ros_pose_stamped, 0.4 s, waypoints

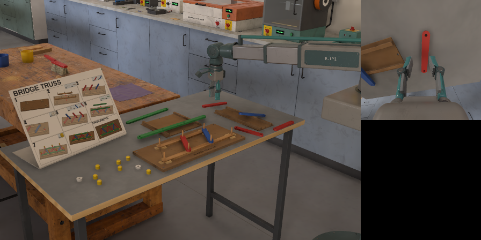R 763 175 57, 0 0 -100, 97 -24 0, 40. Base. Camera -704 1674 790, 70 -61 -38, -65 -76 1
pose: {position: {x: 0.7630, y: 0.1750, z: 0.0572}, orientation: {x: -0.787, y: -0.616, z: 0.001, w: 0.002}}
gripper: {position: 0.0400}
base: {forward: 0.0000, left: 0.0000, turn_left: 0.000}

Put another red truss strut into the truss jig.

pose: {position: {x: 0.7733, y: 0.1632, z: 0.0418}, orientation: {x: -0.802, y: -0.597, z: 0.000, w: -0.002}}
